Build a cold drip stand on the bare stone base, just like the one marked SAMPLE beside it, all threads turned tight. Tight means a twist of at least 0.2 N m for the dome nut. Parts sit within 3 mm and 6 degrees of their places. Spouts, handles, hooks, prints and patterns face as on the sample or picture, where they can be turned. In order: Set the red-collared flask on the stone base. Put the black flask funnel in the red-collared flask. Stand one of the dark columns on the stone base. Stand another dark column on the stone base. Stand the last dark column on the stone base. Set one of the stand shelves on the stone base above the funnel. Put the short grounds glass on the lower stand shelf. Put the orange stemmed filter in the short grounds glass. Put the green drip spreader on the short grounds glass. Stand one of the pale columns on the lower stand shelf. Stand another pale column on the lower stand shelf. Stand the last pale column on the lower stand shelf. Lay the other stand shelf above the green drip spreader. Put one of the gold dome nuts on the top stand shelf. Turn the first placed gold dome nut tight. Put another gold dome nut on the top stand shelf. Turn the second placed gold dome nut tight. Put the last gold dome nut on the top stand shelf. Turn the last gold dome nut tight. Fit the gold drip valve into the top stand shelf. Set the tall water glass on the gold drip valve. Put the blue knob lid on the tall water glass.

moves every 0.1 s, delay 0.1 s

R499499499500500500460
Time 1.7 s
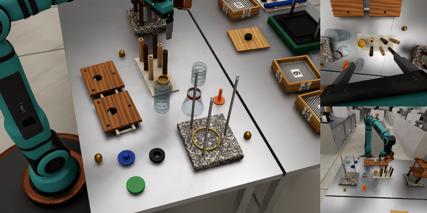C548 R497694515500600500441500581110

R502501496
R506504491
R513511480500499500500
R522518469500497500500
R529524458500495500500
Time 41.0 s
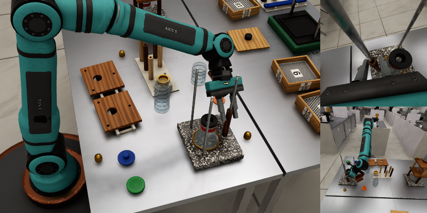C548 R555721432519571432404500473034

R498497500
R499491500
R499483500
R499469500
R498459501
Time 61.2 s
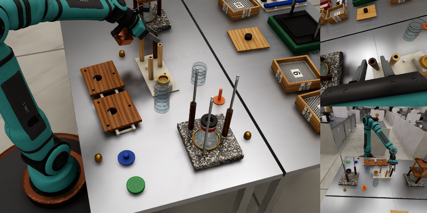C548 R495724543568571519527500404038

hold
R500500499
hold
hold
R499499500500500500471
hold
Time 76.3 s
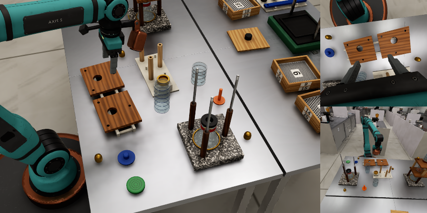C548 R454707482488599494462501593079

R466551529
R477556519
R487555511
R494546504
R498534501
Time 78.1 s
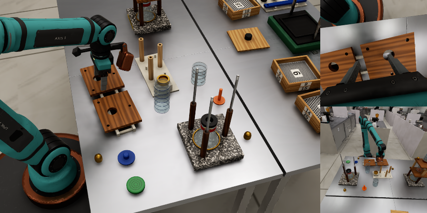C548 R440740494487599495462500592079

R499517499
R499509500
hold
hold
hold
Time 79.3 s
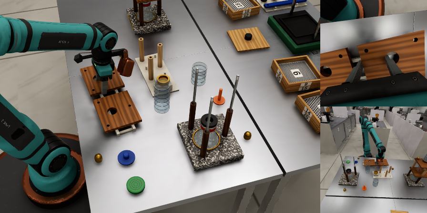C548 R441747494487599494461500592061

R499474500
R499457500501501499500
R499441500
R500431499
R501427498500501500500
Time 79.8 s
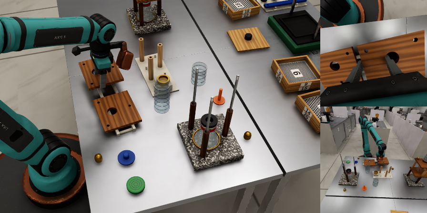C548 R440735494488599494462501592061

R504426496
R508426493500502501500
R514428489
R521431484500502500500
R528436478
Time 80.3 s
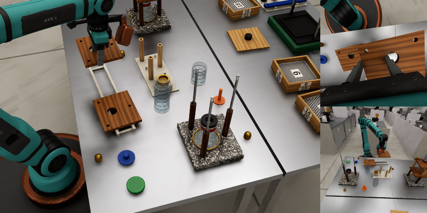C548 R443706492487599495463500593061

R535442472500502500500
R542449467
R548457464500502500500
R552465461
R555473459499502500500
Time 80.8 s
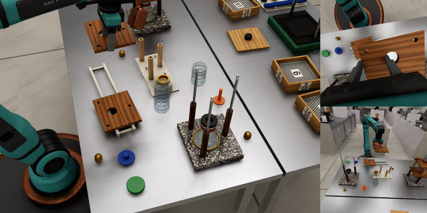C548 R455684483487599496465499594061

R557478457
R558482456499502499500
R558483455
R558484454
R558484455500501500500
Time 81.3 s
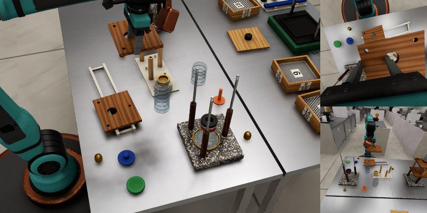C548 R480673464487599496468500595061

R559484455500502500500
R559484455
R559484455499502499500
R558485455
R558486455499502500500
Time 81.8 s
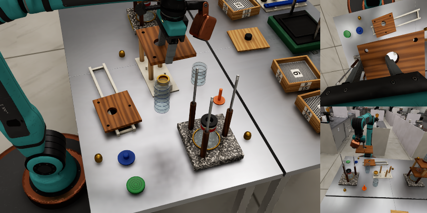C548 R504666446487599496470499595061

R558488455
R559492455500501500500
R559498456500501499500
R553506460
R544515466
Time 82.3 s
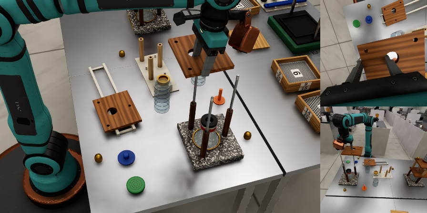C548 R525662429486599496472500596061

R531520476
R518521486
R508516494
R502509498500500500500
hold
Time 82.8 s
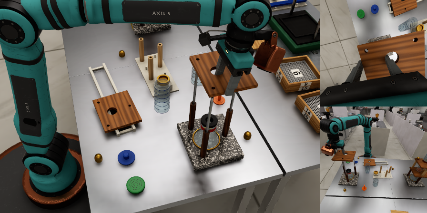C548 R540669418487599496473500596061

hold
hold
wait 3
R498500500
R498502500
R498504500
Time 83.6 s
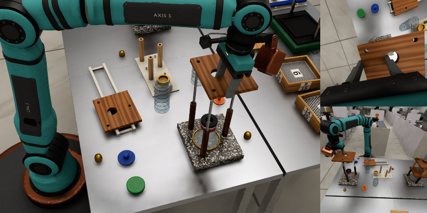C548 R541670418487599496473500596061

R498505500
R498505501
R498505501
R498505501
R499505500
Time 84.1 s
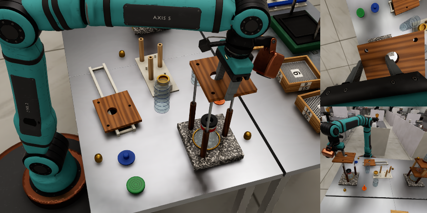C548 R541673418487599496473500596061

R499504500
R499502500
hold
hold
hold
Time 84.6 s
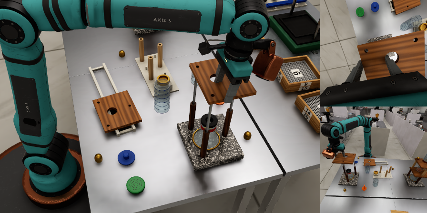C548 R541675418487599496473500596061

R499505500
R499514500
R499529500
R498542500
R498553500
R498557500
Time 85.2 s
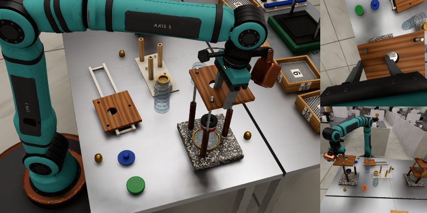C548 R541683418487599496473500596061

R499555501
R499550501
R499539501
R498529500
R498519500
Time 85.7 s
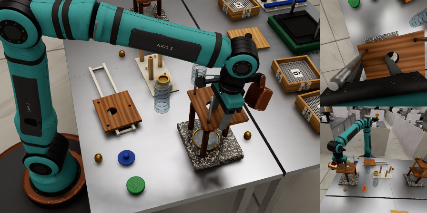C548 R541704418486599496473500596061

R498513500
R499507500
hold
hold
hold
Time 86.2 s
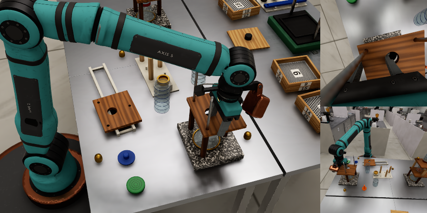C548 R541712418487599496473500596061

R499499501500500500513
hold
hold
hold
R499497500
R499491500
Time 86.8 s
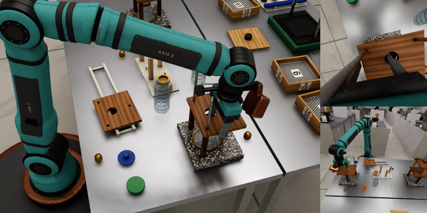C548 R541712418486599496473500596074

R499482500
R498466500
R498451500
R498438500
R499432500
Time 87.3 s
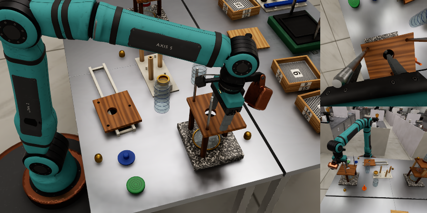C548 R541701418487599496473500596074

R499432500
R499436501
R498446502
R498458505500500500504
R497477516500501500500
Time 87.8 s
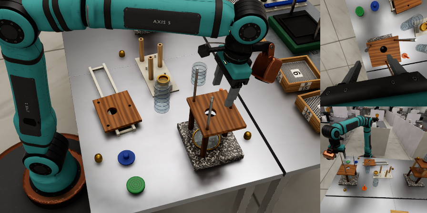C548 R540675418487599496473500596075

R497494529500502499500
R496511545500505499500
R496522555501508498500
R495530561501510497500
R495534563501512497500
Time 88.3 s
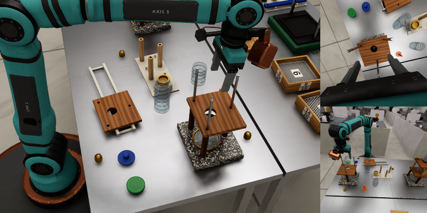C548 R540675430488599496477501597078

R495536563501513496500
R496538562501513496500
R496538562501513496500
R496538562501512496500
R496538562501512496500
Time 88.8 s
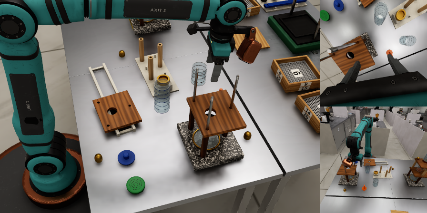C548 R539692458492600499496501600078

R496538562501513496500
R496538561501513496500
R496538561500513497500
R495537560500512497500
R496536559500511497500
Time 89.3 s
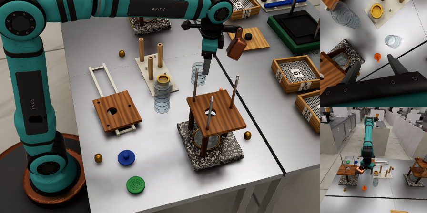C548 R538708483497600500514501599078

R496532553500509497500
R496528545501506498500
R497520534
R498514523501502499500
R498507513
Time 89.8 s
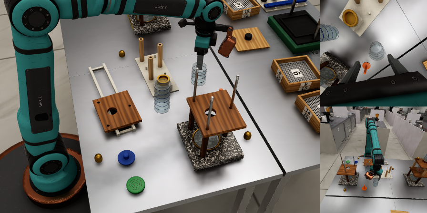C548 R537720503500600500524500597078

hold
R499500502500500500500
hold
hold
hold
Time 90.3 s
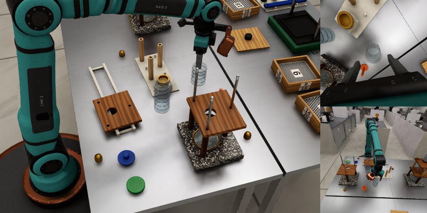C548 R537722505500600500525500597078

hold
R499506499
R499515499
R499524499
R499529500
R499525500
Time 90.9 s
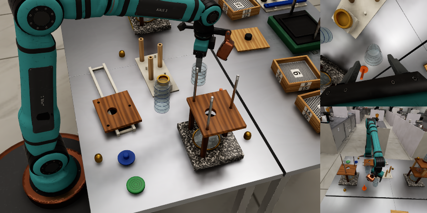C548 R536727505500600500525500597078

R499519500
R499510500
hold
hold
hold
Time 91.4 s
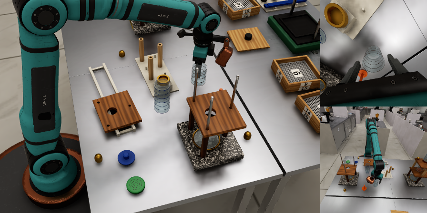C548 R537733505500600500525500597078

hold
R499499500500500500468
hold
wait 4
R499495499
R499487499
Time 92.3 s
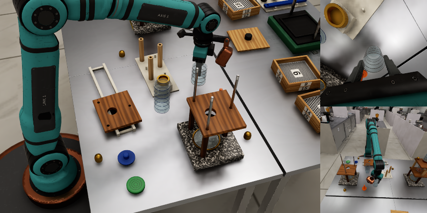C548 R537734505500600500525500597056

R499473499
R499457499
R499442497
R499433494
R500429488
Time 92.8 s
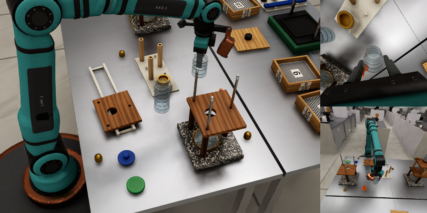C548 R536720505500600500525500597056

R500428482
R500430475
R500433469
R500436462
R500441455
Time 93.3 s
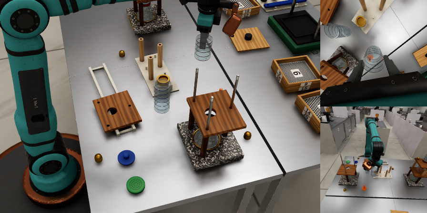C548 R537691496500600500525500597056

R500446450
R499450445
R500455441
R500460438
R500463436
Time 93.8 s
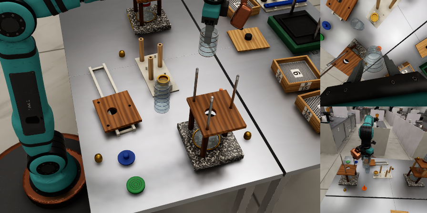C548 R537671474500600500525500597056

R500465435
R500466434
R500468433
R500471435
R500476440
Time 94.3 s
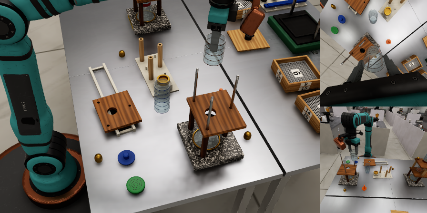C548 R537657448500600500525500597056

R500486450
R500497462
R499514475
R499532487
R499549495
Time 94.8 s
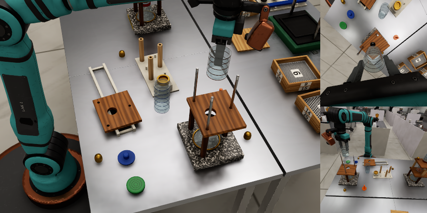C548 R538655430500600500525500597056

R499560500
R499562501
R498557501
R498545500
R498532500
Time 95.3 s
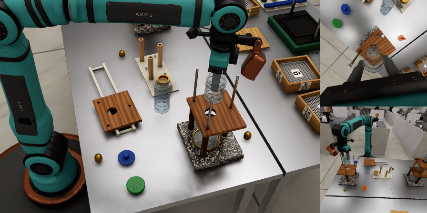C548 R538679429500600500525500597056

R498520500
hold
hold
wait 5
R499499500
R499501500
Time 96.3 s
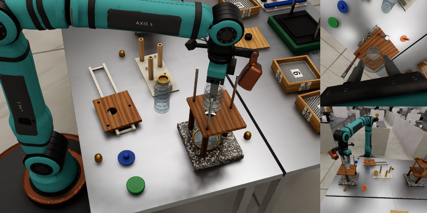C548 R538686429500600500525500597056

R498503500
R498505501
R498505501
R498505501
R498505500
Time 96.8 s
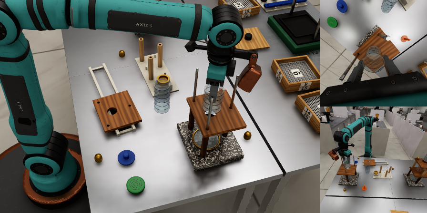C548 R538688429500600500525500597056

R498505500
R498505500
R499505500
R499505500
R499505500
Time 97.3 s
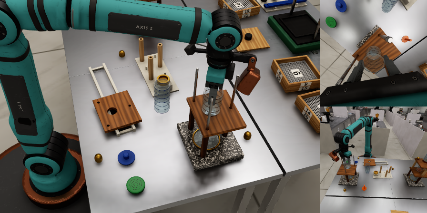C548 R537691429500600500525500597056

R499505500
R499505501
R498504501
hold
R498500500
